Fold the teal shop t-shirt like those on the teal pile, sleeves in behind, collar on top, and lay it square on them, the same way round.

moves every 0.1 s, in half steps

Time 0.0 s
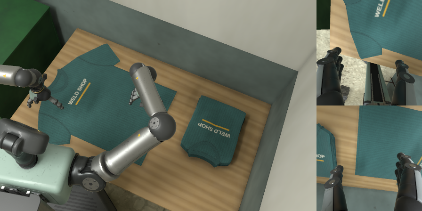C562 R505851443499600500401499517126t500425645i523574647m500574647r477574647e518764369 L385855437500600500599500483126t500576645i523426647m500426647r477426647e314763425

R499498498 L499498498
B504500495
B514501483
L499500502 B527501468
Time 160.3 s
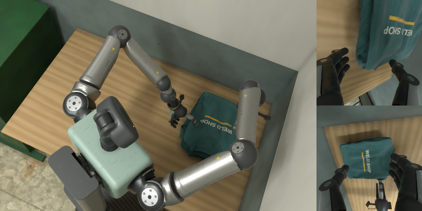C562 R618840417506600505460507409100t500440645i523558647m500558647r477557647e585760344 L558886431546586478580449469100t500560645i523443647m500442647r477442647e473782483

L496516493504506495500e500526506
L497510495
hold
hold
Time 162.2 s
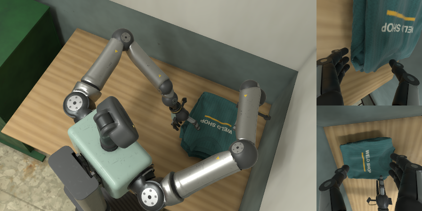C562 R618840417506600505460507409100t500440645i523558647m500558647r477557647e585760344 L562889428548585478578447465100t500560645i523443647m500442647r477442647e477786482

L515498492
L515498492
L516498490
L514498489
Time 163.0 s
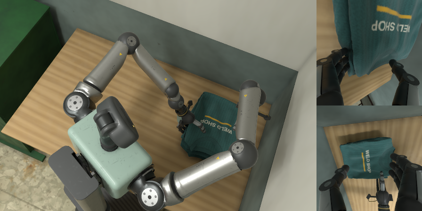C562 R618840417506600505460507409100t500440645i523558647m500558647r477557647e585760344 L569889424548585478578448465100t500560645i523442647m500442647r477442647e483787479

L511498493
L508498494
L506498495i500501500
L506500495
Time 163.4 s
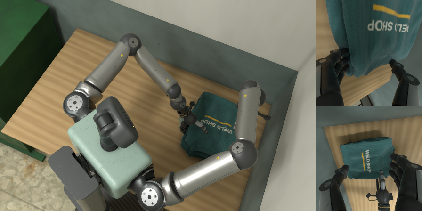C562 R618840417506600505460507409100t500440645i523558647m500558647r477557647e585760344 L571889424547585479578448465100t500560645i523440646m500441647r477442647e485787477

L503500497499500498500
Li500505501m500501500
hold
Li500506501m500502500
L501500498i500507501
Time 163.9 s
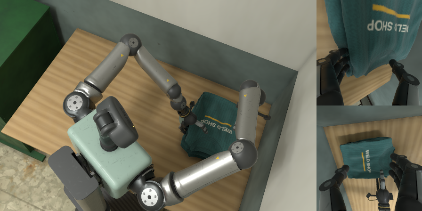C562 R618840417506600505460507409100t500440645i523558647m500558647r477557647e585760344 L571889424548585479578448465100t500560645i523439646m500441647r477442647e485788477

L495500503
L488500507i500507502
L482498511i500505501
L479498515m500499500
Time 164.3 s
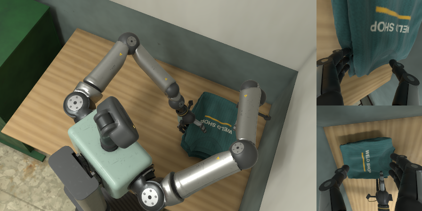C562 R618840417506600505460507409100t500440645i523558647m500558647r477557647e585760344 L569889425548585478578447465100t500560645i523446647m500443647r477442647e483788479

L480498517i500499500e485492508
L484498520i500497500e485494508
L490496520i500496500
L493498523
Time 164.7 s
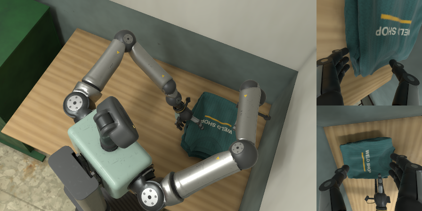C562 R618840417506600505460507409100t500440645i523558647m500558647r477557647e585760344 L566889430548585478577447465100t500560645i523443647m500442647r477442647e479786481

L496498526
L496498528
L498498529
L500498529
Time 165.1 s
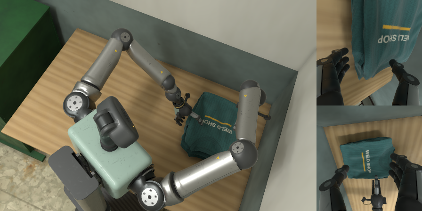C562 R618840417506600505460507409100t500440645i523558647m500558647r477557647e585760344 L566889436548585478577447465100t500560645i523442647m500442647r477442647e475786483

L502498528
L503496526
L501498523
L501498519e494514507
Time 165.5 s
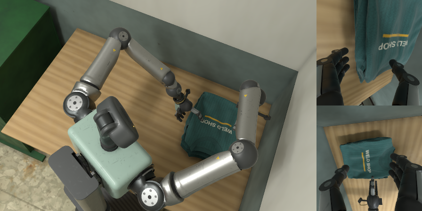C562 R618840417506600505460507409100t500440645i523558647m500558647r477557647e585760344 L566889442548585478577447465100t500560645i523442647m500442647r477442647e473787484

L500498508
L499498502
hold
hold
L502500499
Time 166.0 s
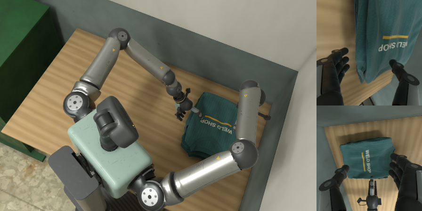C562 R618840417506600505460507409100t500440645i523558647m500558647r477557647e585759344 L566889443548585478577447465100t500560645i523442647m500442647r477442647e472788485

L507500498
L510498495
L512498495
L512500493
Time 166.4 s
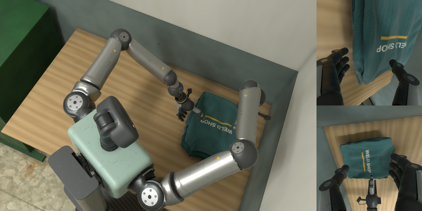C562 R618840417506600505460507409100t500440645i523558647m500558647r477557647e585759344 L569889442548585478577447465100t500560645i523442647m500442647r477442647e474788484

L514500494
L516498494
L517498493
L517500493
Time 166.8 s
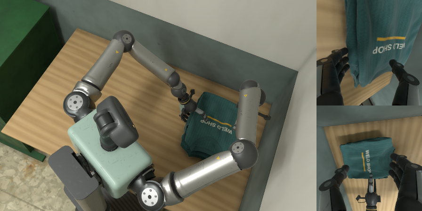C562 R618840417506600505460507409100t500440645i523558647m500558647r477557647e585759344 L573889441548585478577447465100t500560645i523442647m500442647r477442647e478789482

L516500494
L516500494
L516498494
L514498494
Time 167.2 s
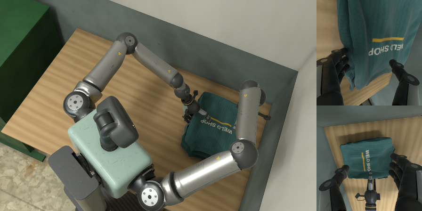C562 R618840417506600505460507409100t500440645i523558647m500558647r477557647e585759344 L577890440548585478578447465101t500560645i523442647m500442647r477442647e481790481

L512500495i500500499
L509500497
L509500497i500503500m500501500
hold
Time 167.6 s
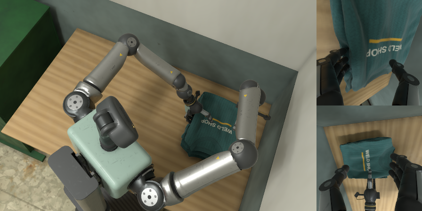C562 R618840417506600505460507409100t500440645i523558647m500558647r477557647e585759344 L579890439548585478578447465101t500560645i523440646m500441646r477442647e483790479

Li500503501
hold
hold
hold
L486500504
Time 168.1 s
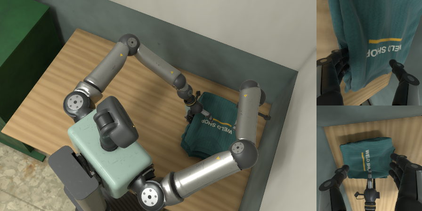C562 R618840417506600505460507409100t500440645i523558647m500558647r477557647e585759344 L579890439548585478578447465100t500560645i523443647m500442646r477442647e483790479

L474500509r500501499
L469498514i500499500
R496498499 L467496513r500499500
L467494513
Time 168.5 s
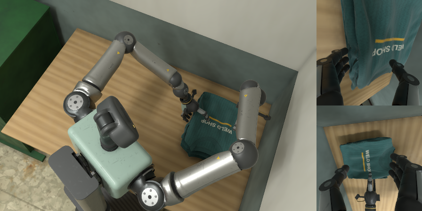C562 R618840417506600505460507409100t500440645i523558647m500558647r477557647e585759344 L574890442548585478577447465100t500560645i523443647m500442646r477443646e478790482

L469494512
L476494510
L484494510i500499500
L489488509499498502500
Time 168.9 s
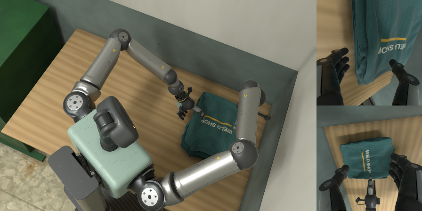C562 R618840417506600505460507409100t500440645i523558647m500558647r477557647e585759344 L569889444548585478577447465100t500560645i523442647m500442646r477442647e473789485

L491482510499496504500t500501500i500498500m500499500r500499500e496486499
L493476510498492506500e497480497
L495470511496490507500t500502500m500498500r500498500e497482497
L495464511495486509500i500498500m500498500e497476495
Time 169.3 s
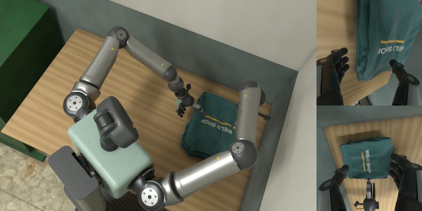C562 R618840417506600505460507409100t500440645i523558647m500558647r477557647e585760344 L567884447546586479581449471102t500561645i523441647m500441646r477441647e471785485

L495460511495484511500e502476492
L496458507494482513500t500502500i500498500m500498500r500498500
L496458507494480513500
L499458504495480511500t500503500i500498500m500497500r500497500
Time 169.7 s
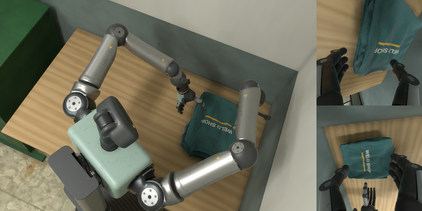C562 R618840417506600505460507409100t500440645i523558647m500558647r477557647e585760344 L566875449541589481588456485106t500563645i523439647m500439647r477439647e471779483

L499462502497480511500t500501500m500499500r500499500
L500464500497480511500t500502500i500497500m500498500r500498500
L499468498497480510500i500498500
L499468498497478510500t500503500i500498500m500497500r500497500
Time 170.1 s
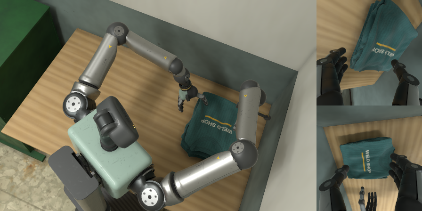C562 R618840417506600505460507409100t500440645i523558647m500558647r477557647e585760344 L566869449537591484592462498110t500565645i523436647m500437647r477437647e472775481

L499468498497478510500t500501500m500498500r500499500
L497470495497476510500t500502500i500498500m500498500r500498500
L497470495497476510500
L499470496497474510500t500503500i500498500m500498500r500498500
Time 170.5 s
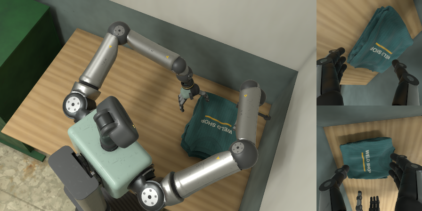C562 R618840417506600505460507409100t500440645i523558647m500558647r477557647e585760344 L566861449533594488594470518115t500567645i523434647m500434647r477434647e474771479

L500472494499474510500t500502500
L498472491499474510500t500502500i500498500m500498500r500498500
L498472491497472510500
L498472491498472508500t500502500i500498500m500498500r500498500
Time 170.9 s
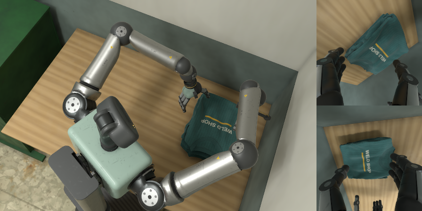C562 R618840417506600505460507409100t500440645i523558647m500558647r477557647e585760344 L567855447528596492590477538120t500570645i523432647m500432646r477432647e477767475

L498474491500472508500
L499476489499472510500t500502500i500499500r500498500e523482473
L500476487499472510500i500499500m500499500
L500478487500472508500t500501500i500499500m500499500r500499500
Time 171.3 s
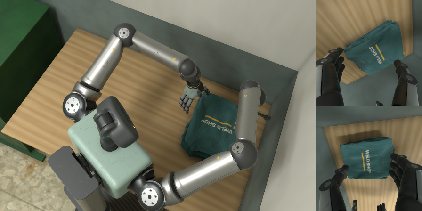C562 R618840417506600505460507409100t500440645i523558647m500558647r477557647e585760344 L567850446522597497581483556124t500572645i523430647m500430646r477429647e481764470

L500478487500472508500t500501500i500499500m500499500r500499500
L499480489500472508500t500501500i500499500m500499500
L500482487500474508500t500501500i500499500m500499500r500499500
L500484487502476507500t500501500i500499500m500499500r500499500
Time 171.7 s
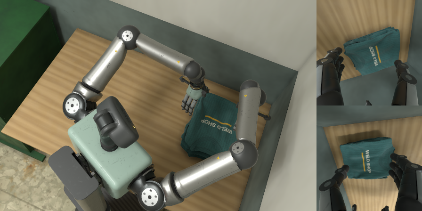C562 R618840417506600505460507409100t500440645i523558647m500558647r477557647e585760344 L567846443517599500568488572126t500573645i523428647m500428646r477428646e485762465

L498484487502476507500t500501500i500499500m500499500e520484468
L500484487500476506500t500501500i500499500r500499500e518482468
L500486487500476506500t500501500m500499500e518484468
L497488489500478506500i500499500r500499500e517482465
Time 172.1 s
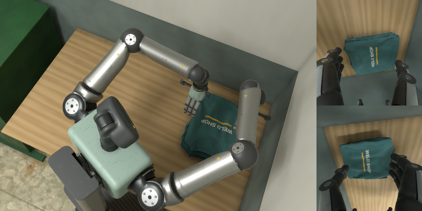C562 R618840417506600505460507409100t500440645i523558647m500558647r477557647e585760344 L567843440511599504554491584126t500575645i523427647m500427646r477427646e489758459

L497488489500480506500t500501500m500499500e515480465
L499488489500482506500e515488471
L499490489501484504500e515498479
L498496493499490502500
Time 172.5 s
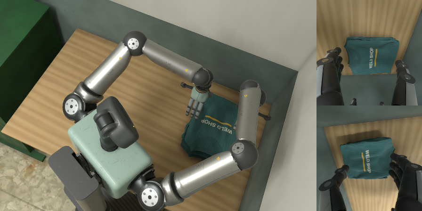C562 R618840417506600505460507409100t500440645i523558647m500558647r477557647e585760344 L568841438506600505542493590126t500576645i523426646m500426646r477426646e491755453

hold
hold
hold
hold
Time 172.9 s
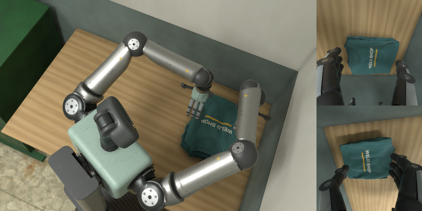C562 R618840417506600505460507409100t500440645i523558647m500558647r477557647e585760344 L568841438506600505541493591126t500576645i523426646m500426646r477426646e491755453

hold
hold
L496498501
hold
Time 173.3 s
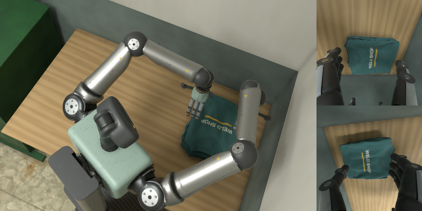C562 R618840417506600505460507409100t500440645i523558647m500558647r477557647e585760344 L568841438506600505541493591126t500576645i523426646m500426646r477426646e491755453

hold
hold
hold
hold
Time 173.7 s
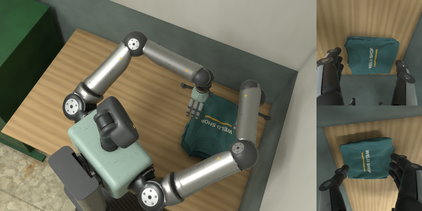C562 R618840417506600505460507409100t500440645i523558647m500558647r477557647e585760344 L568841438506600505541493591126t500576645i523426646m500426646r477426646e491755453

done
